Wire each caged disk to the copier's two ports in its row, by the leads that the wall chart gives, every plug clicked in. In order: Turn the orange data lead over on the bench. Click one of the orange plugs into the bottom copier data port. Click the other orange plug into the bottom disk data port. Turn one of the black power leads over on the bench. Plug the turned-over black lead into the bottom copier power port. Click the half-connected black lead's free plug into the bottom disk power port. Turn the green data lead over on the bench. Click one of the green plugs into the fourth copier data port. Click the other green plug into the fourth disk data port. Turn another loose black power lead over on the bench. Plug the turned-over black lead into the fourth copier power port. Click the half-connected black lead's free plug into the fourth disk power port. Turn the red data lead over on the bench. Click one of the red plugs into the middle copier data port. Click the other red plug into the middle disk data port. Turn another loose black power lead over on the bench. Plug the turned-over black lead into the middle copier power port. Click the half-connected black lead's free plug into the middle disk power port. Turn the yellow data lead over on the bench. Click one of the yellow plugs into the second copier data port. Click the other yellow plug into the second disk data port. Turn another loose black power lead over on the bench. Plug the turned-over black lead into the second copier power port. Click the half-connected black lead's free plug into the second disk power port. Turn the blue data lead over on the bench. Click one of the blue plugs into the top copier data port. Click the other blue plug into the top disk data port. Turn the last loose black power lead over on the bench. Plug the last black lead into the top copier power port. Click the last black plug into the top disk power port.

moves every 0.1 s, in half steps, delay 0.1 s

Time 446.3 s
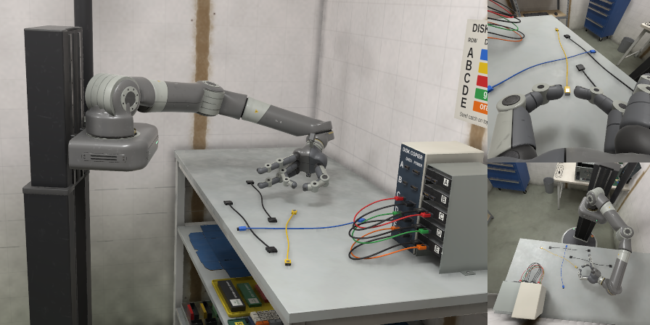C515 R548635692470548417405494531017t500479658i530624658m500519660r470623659e473577744

R493500488550502486500
R495502487552502483500
R497504486552502483500
R495502487552500485500
R494502485552500485500
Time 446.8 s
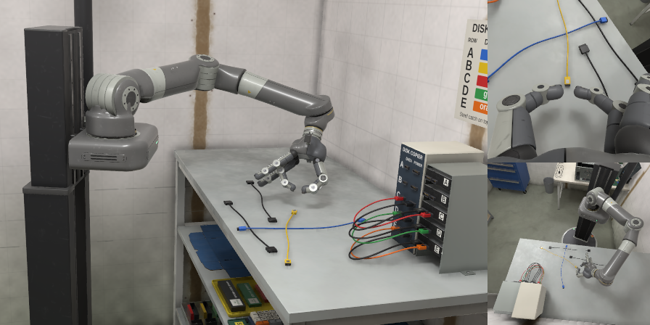C515 R547637689479586454405492530017t500479658i530623658m500519660r470623659e469551745

R494504485552502485500
R495504483553504487500
R493506483553502487500
R493506483551502488500
R494506485551502488500e544444417
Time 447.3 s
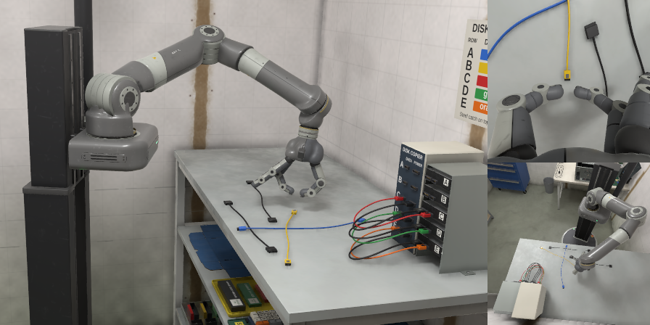C515 R545639686490600501404490527017t500479658i530623658m500519660r470623659e476529731

R496508484553502487500e549454409
R495510483553502487500
R493508483552502490500
R495508487550502491500
R496508489544502491500
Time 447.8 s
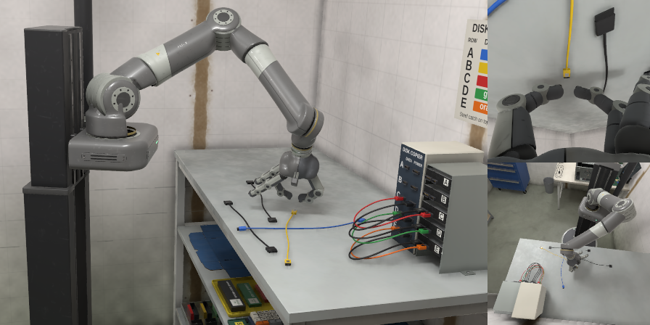C515 R544641683500590544403489524017t500479658i530623658m500519660r470623659e487521709

R496506491532502494500
R497504493522502495500
hold
hold
hold
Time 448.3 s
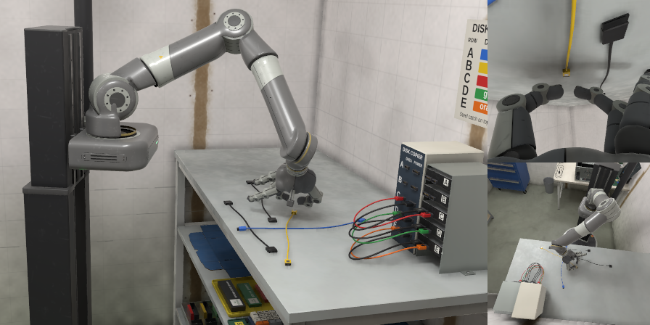C515 R544642681506575566403489522017t500479658i530623658m500519660r470623659e495522692

hold
hold
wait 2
R500510500
R501522502502498499500
R501530502
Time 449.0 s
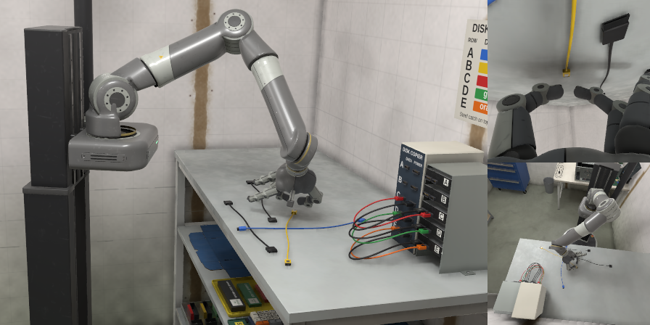C515 R543644681506575566403488522017t500479658i530623658m500519660r470623659e496523691

R500532500
R500524500
R500516500
R500508500
hold
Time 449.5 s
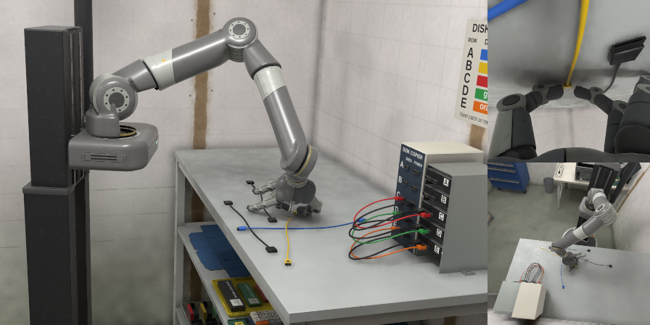C515 R544650682506575566403488521017t500479658i530623658m500519660r470623659e498527691

R500500500
Rt500505500m500496500r500502498
Rt500506500m500495500
Rm500495500
Rt500504500m500495500
Rt500499500m500499500
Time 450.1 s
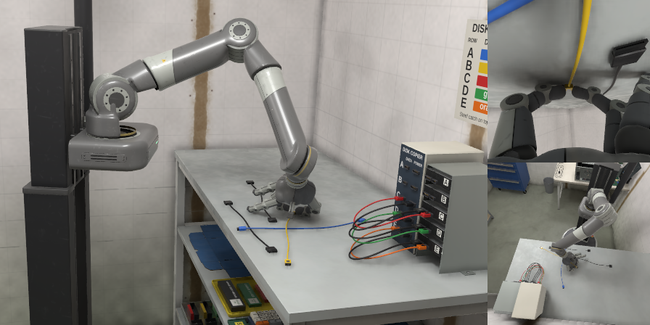C515 R544650682506575566403489521008t500484658i530624658m500515660r470622660e498528691

Rt500502498i500499500m500494497r500501499
Rt500505496i500496503m500489493r500498502
Rt500508495i500493506m500486492r500494505
Ri500492507r500492506
Rt500509495i500491507m500485492r500491506
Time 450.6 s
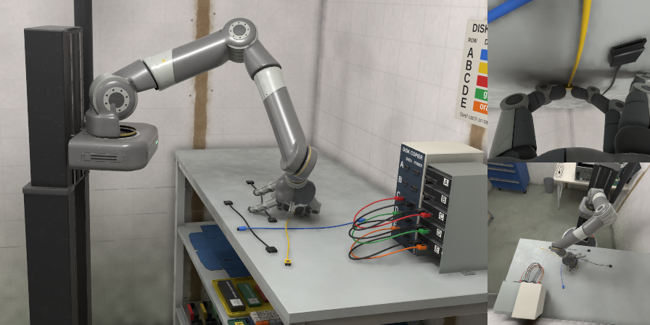C515 R543650682505575566403488521007t500483658i530619662m500514660r470618663e498528691

Ri500491507r500493505
R502502499499500498500i500490507r500492505
Rr500492505
hold
R503502501i500493505m500486492r500495503
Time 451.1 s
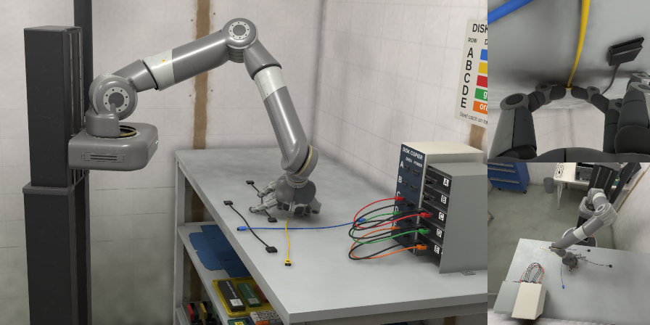C515 R543650681504575566403487521007t500483658i530614666m500514660r470605672e498528691

R503494501r500496502
R506484500
R510468494500504496500
R517452489500508496500r500497501
R532438483499514496500
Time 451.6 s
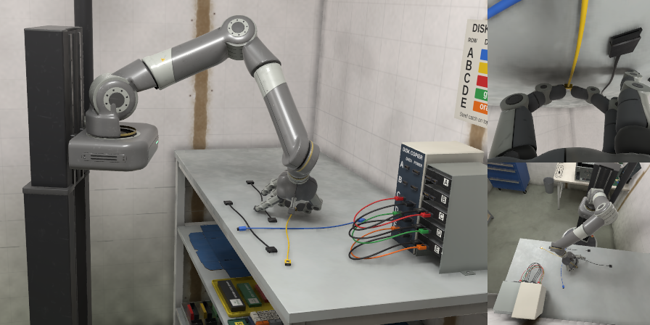C515 R545645681507575566404488523007t500483658i530605672m500514660r470600674e496523691

R545432478499522496500r500497501e480470508
R554432469500528496500r500497501
R558436462499532496500
R559436454499532496500
R558438451499532496500
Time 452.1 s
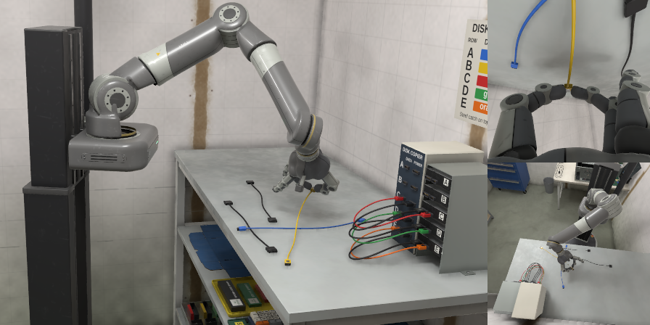C515 R559626672525575561412491546007t500483658i530604673m500514660r470595676e491516692

R555442443499534496500
R551444440499534496500
R549444435499534496500
R546446432497532497500e500502504
R544454428497532497500
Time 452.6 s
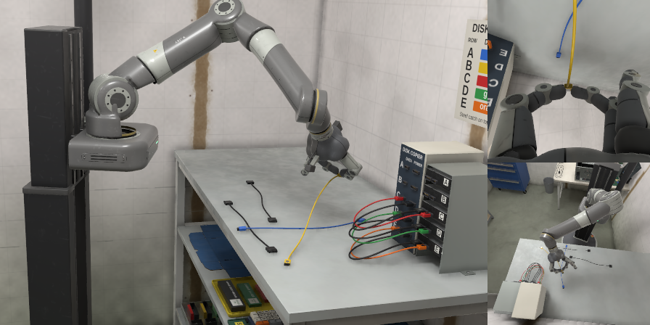C515 R573612657542575550428494570007t500483658i530604673m500514660r470595676e490514691

R544462426497534497500
R542474423496534495500
R541486425496534495500
R542502433497532497500
R544514448497530497500
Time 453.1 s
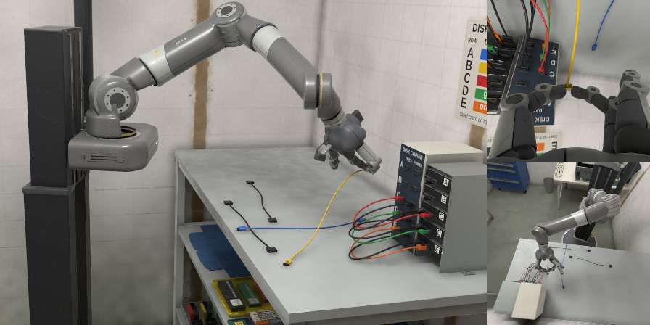C515 R585602636557575532453497588007t500483658i530604673m500514660r470595676e493518690

R542520466497524497500
R543522483497518497500e519542514
R539518495497512499500
R532516504
R521510504
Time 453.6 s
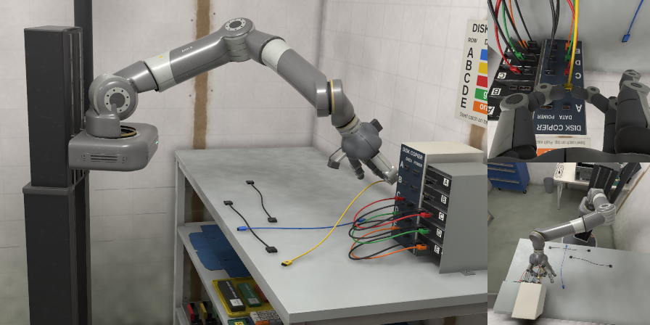C515 R598607627563575519472499596007t500483658i530604673m500514660r470595676e498528691

R512508504
hold
R501500502
hold
hold
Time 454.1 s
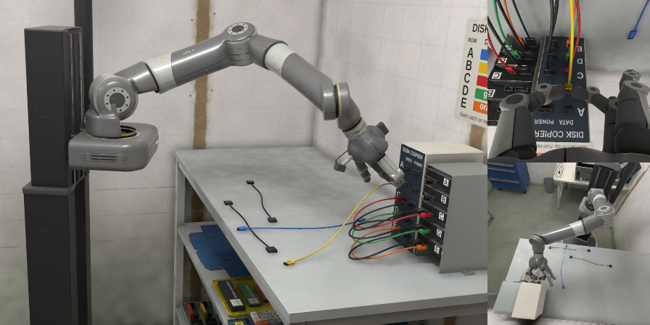C515 R601608628563575519472500596007t500483658i530604673m500514660r470595676e499530691

hold
R502500499499500503500
R504498500500500504500
R505498502500498506500
R504500500500498506500
R504500500500498506500
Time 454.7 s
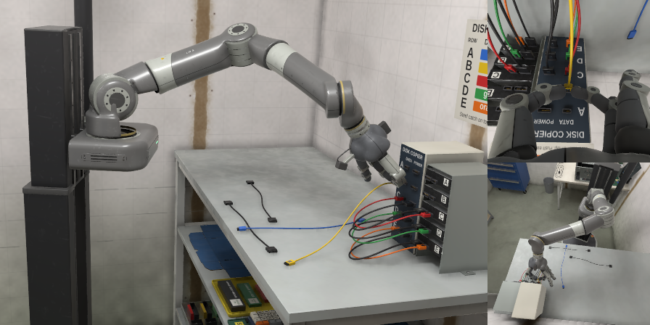C515 R602608628560577519471499596007t500483658i530604673m500514660r470595676e500531690

R505500502500498506500
hold
hold
hold
hold
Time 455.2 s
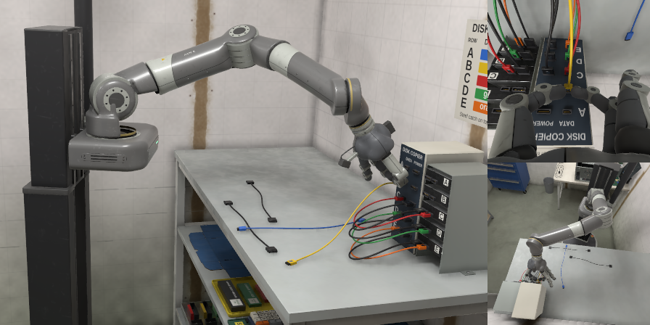C515 R602608629558579520471498596007t500483658i530604673m500514660r470595676e500532689

Rt500510494m500486493
hold
hold
hold
hold
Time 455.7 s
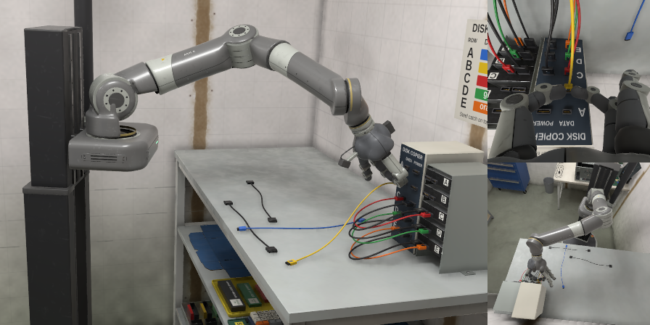C515 R602608629558579520471498596007t500483658i530604673m500514661r470595676e500532689

R502498499502500499500
hold
R504500500501500497500
hold
R505500502
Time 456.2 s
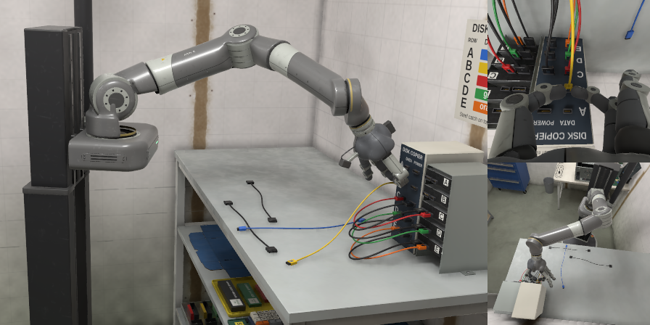C515 R603608629559578520471497596007t500483658i530604673m500514661r470595676e501532688

hold
R504500500
hold
R504500500
hold
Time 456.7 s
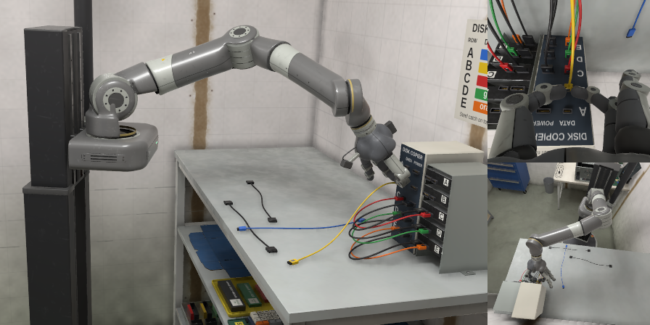C515 R604608629559578520471497596007t500484658i530604673m500514661r470595676e501532688

hold
hold
Rt500507495i500503498m500489494
Rt500502498i500501499m500496498
Rt500499500i500501500m500501500
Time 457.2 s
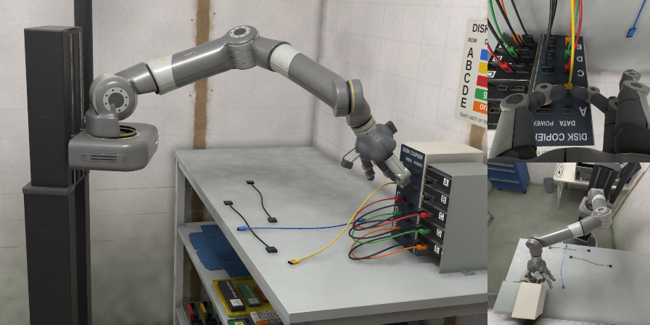C515 R604608629559578520471497596007t500484658i530604673m500514661r470595676e501532688

Rt500498500m500502500
Rt500497500m500503500
Ri500507496m500503500r500509496
Rt500499500i500513491r500517491
Ri500512491r500517490
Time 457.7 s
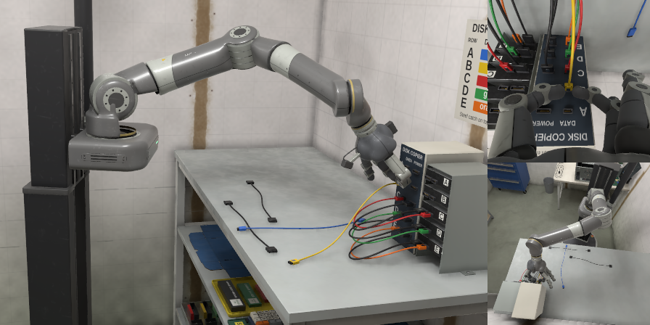C515 R604608629559578520471497596012t500481658i530605672m500516661r470597675e501532688

R498500501i500510492m500500499r500516489
R491500499500500496500i500510492r500514489
R486500497499502492500i500508493r500511492
R483500496499502492500r500507495
R484502498499502492500t500503499i500501499m500497500
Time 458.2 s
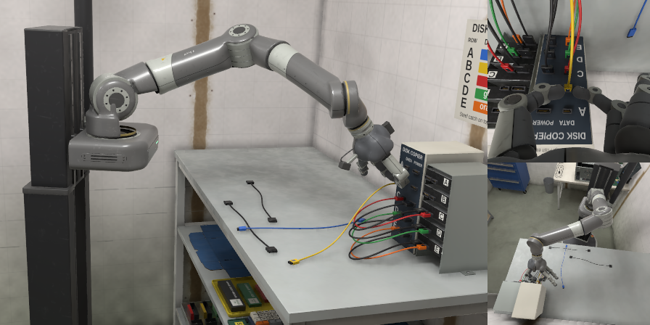C515 R602608629562576520471499596013t500481658i530623659m500517660r470623658e500530690

R491502499t500504497i500502498m500494497r500499501
R496504501t500503500i500505496m500497500r500500499
R500508500t500505498i500502498m500493497r500499500
R502510499t500501501i500504496m500501502r500502498
R500506500t500503498i500502498m500494497r500502498
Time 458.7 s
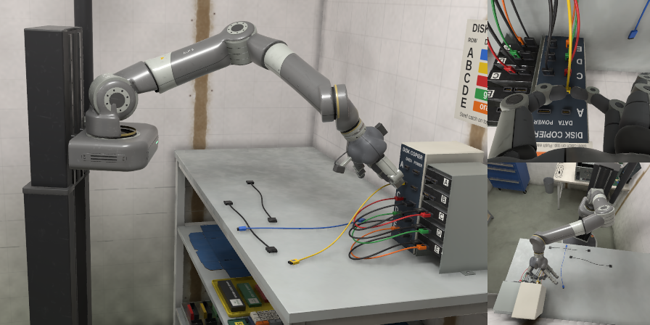C515 R601609629564574519472500596004t500485657i530621660m500512659r470621660e499530691

R500504500t500499501i500505496m500503502r500505496
R500502500i500503497r500505496
Ri500504496
R505500502
R508498503e502510506
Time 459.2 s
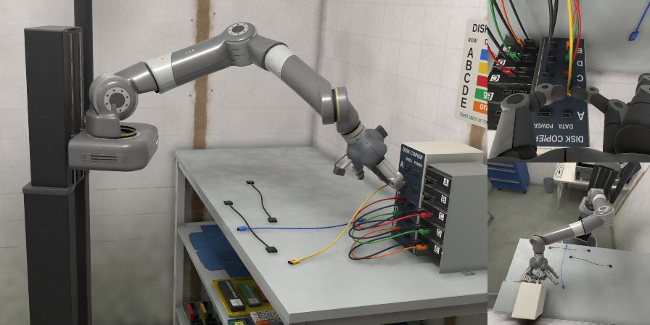C515 R601610628564574519472500596005t500485657i530623658m500513660r470624658e500530691

R509498505
R509500507
R512498508t500499501
R515498509t500498502
hold
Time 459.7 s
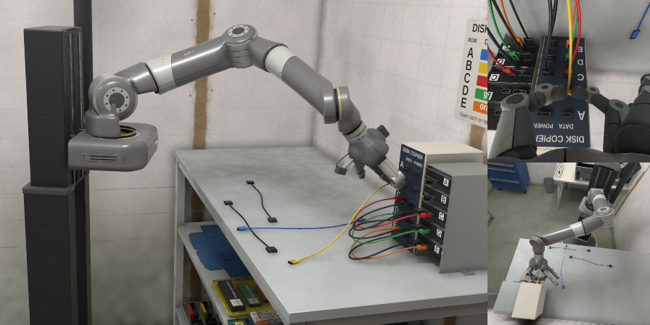C515 R602610629564575518473500596005t500486656i530625657m500514660r470625657e500532691

hold
Rt500497503
hold
Rt500497504
hold
hold
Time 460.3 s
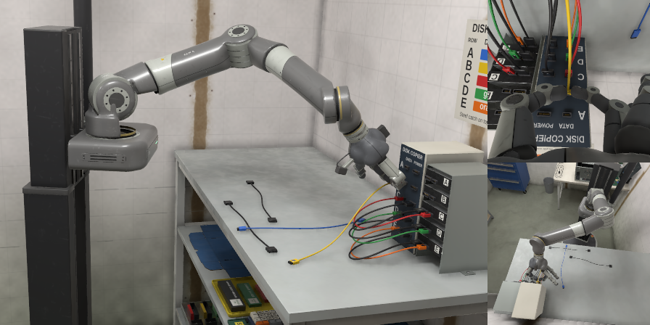C515 R602610629564575518473500596005t500485656i530625657m500514660r470625657e500532691

R507500508t500497505
R505500507
R499500503t500497504
R494498500t500492503m500504500
R490490497t500490502m500505500
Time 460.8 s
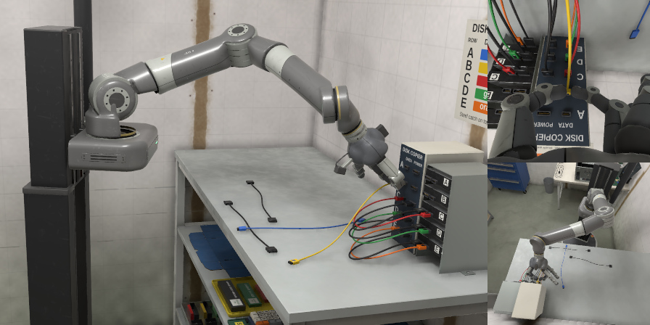C515 R601610629564574519472500596006t500484659i530625657m500514660r470625657e500531691

R489482494t500491501m500505500
R489482494t500498498
R494488496t500502498
Rt500503498
R500498500
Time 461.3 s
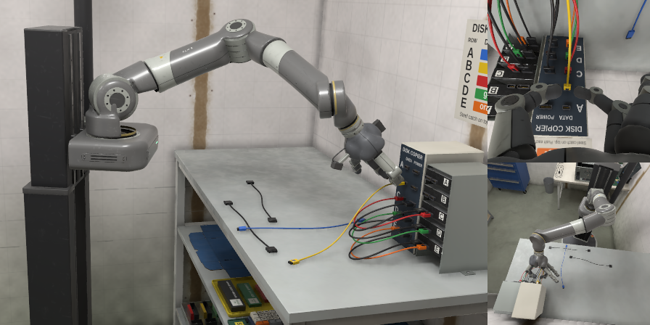C515 R599606628564574519472500596019t500477659i530625657m500519660r470625657e498528691

hold
hold
R503504501t500501499m500497499
R505508502t500506497i500495504m500490495r500497503
R507510501t500502499i500500501m500496499r500499500
R507508501t500507497i500495504m500491496r500497503
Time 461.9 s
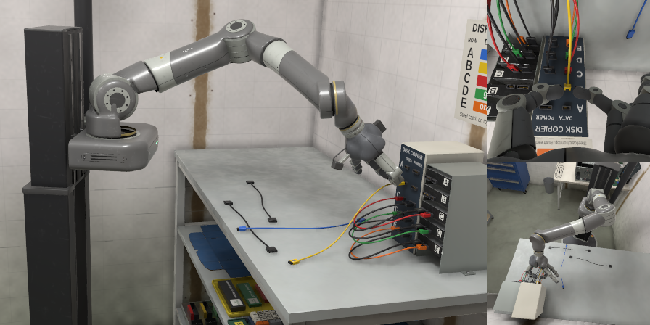C515 R600607628564574519472500596010t500481657i530622659m500514658r470624658e499529691

R505506502t500503501i500503498m500501503r500502498
R503506501t500503499i500500501m500495499r500499500
R500508500t500508496i500495504m500487493r500496503
R500508500t500500501i500501499m500502502r500504496
R500506500r500508493
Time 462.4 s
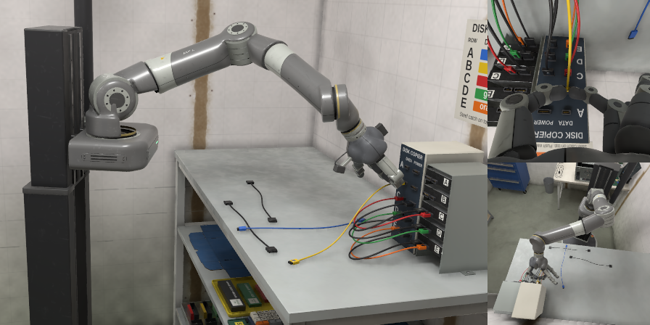C515 R601609628564574519472500596000t500486655i530620661m500506655r470617664e499530691

R500504500
Rr500505496
R500502500
R505500502m500501500
R508500503
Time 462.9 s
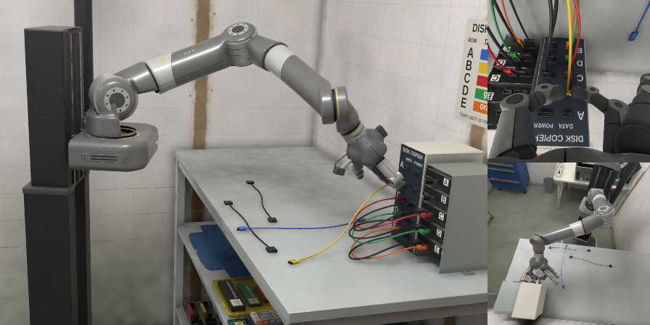C515 R601610628564574519472500596005t500485657i530624657m500513660r470625657e500531691

R509500505
R509498505
R512498508
R515500509t500499502
R515498511
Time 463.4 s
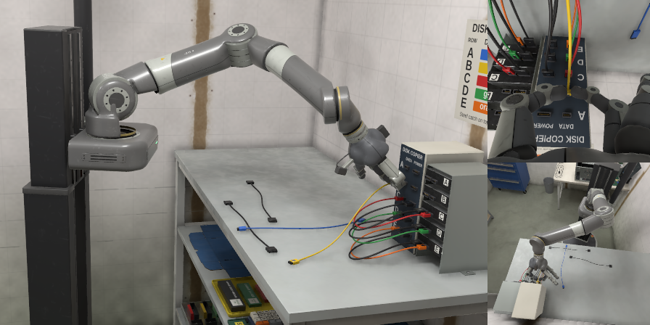C515 R602610628564575518473500596005t500485656i530624657m500514660r470625657e500531691

R516498513
Rt500498504
R514498514
Rt500497504
Rt500497504
hold
Rt500497505
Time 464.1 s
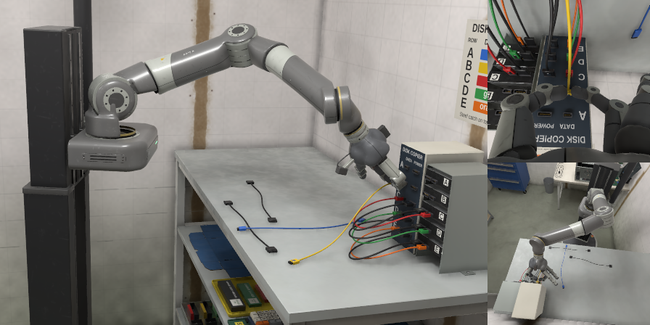C515 R602610628564575518473500596005t500485656i530624657m500514660r470625657e500531691

Rt500496505
R512500513
R508500510t500496505e500508506
R500500506t500496505
R494498502t500491505m500504500
R490492497t500489504m500505500
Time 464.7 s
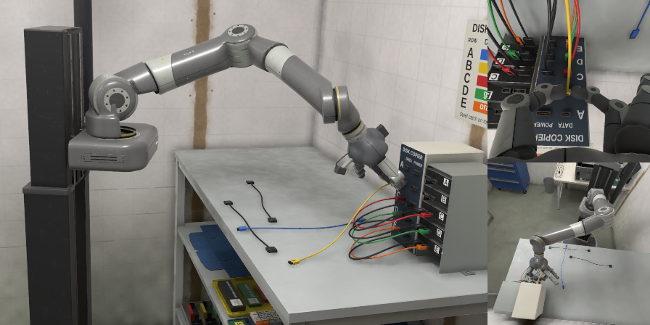C515 R601610629564574519472500596008t500483660i530624657m500514660r470625657e499531692

R487486494t500490502
R488482492t500497498
R491484495t500502497
Rt500504497
Rt500503498
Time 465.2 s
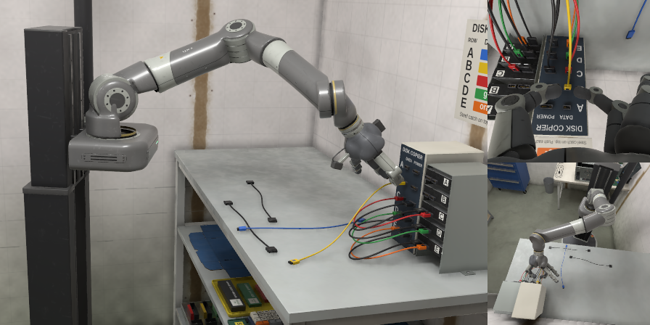C515 R599606628564574519472500596019t500477659i530624657m500519660r470625657e498528691

R501500502
hold
R498498501
R493492499
R484484493499500503500
R469478487497498510500
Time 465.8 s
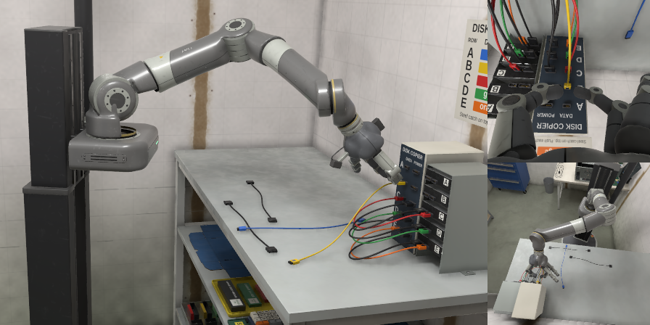C515 R597605627564575519472500596017t500478658i530624657m500519660r470625657e497526691

R456480481496494517500
R444494473492490529500
R436510465490488539500
R433526462488486546500e517518472
R435538462487484548500
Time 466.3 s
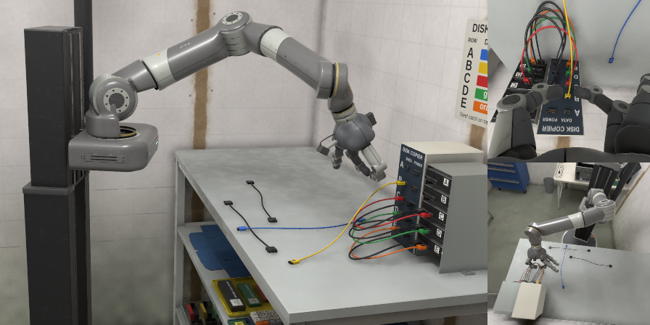C515 R583604621543589517465499594017t500478658i530624657m500519660r470625657e496523688

R437548461483484550500
R435552462483486550500
R438552465481486549500
R441554466481484549500
R444556469479484549500
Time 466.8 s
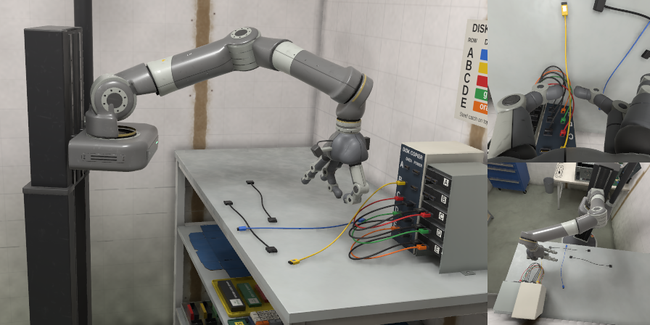C515 R563619609493600503452494587017t500478658i530624657m500519660r470625657e504536681

R449556469478484548500
R452556472478484546500
R453556476475486545500
R459556478476486542500
R462554481478488537500
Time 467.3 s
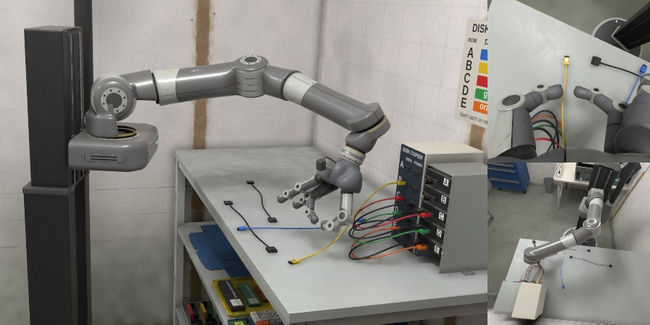C515 R550632602458588481444491582017t500478658i530624657m500519660r470625657e508551681

R467550483483490528500
R473544487489492520500
R481532490494496511500
R489520494496498506500
R494510496
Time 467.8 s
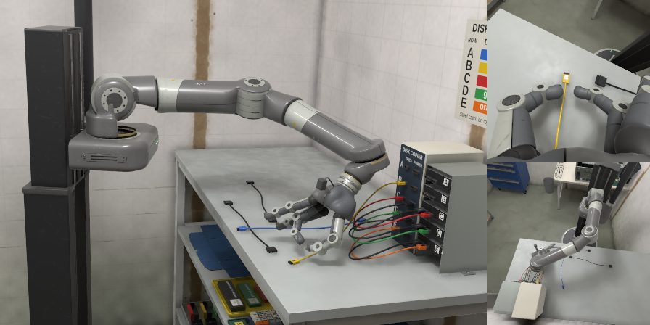C515 R542643597443575468440488579017t500478658i530624657m500519660r470625657e509567682

hold
hold
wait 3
R491504495500504500500
R484510487502506499500
R483520485502506499500
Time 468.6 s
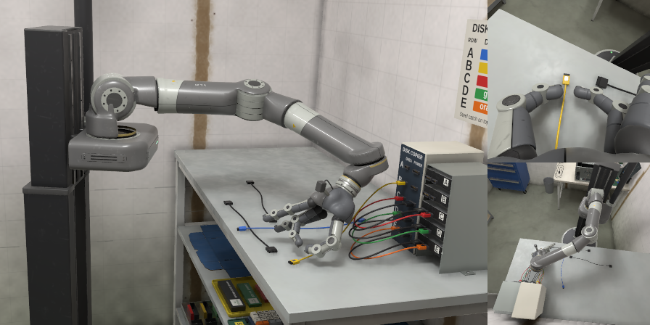C515 R541644597442575468441488580017t500478658i530624657m500519660r470625657e509568682

R487524488500504500500
R493522494
R497516499
R500508500
hold
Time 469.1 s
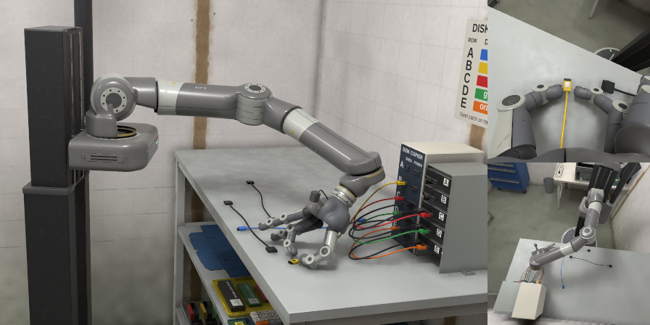C515 R538650594441575470443488582017t500478658i530624657m500519660r470625657e509571680

hold
R500500500t500504500m500495500
Rt500505500
Rm500495500
Rt500504500m500494500
Rt500504500m500495500
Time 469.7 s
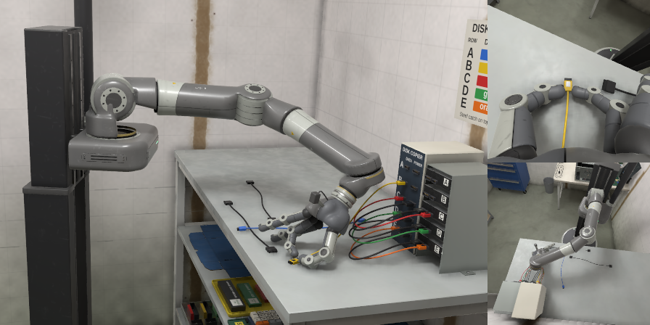C515 R538650594441575470443488581008t500483658i530624657m500514661r470625657e509571680

Rt500501499i500499500m500496498r500499501
Rt500504496i500495504m500491494r500495504
Rt500507494i500493506m500486490r500493506
Rt500508494i500492506r500493506
Rt500510495i500492506m500485491r500492506
